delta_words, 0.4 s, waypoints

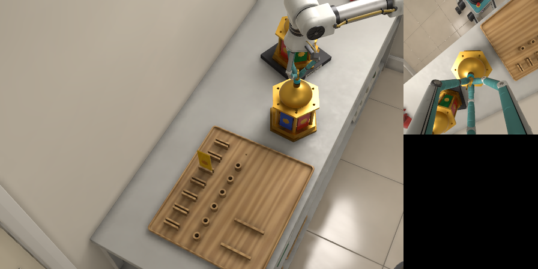R 201 1173 990, 5 100 5, -99 4 10, 1, tips 0 -9 199, 5 4 198, -4 4 199. Base. Camera 2274, -7 83 55, 100 8 0

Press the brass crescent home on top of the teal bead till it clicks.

R right 0 open 3t500512496i488492495m513491494 B500500500
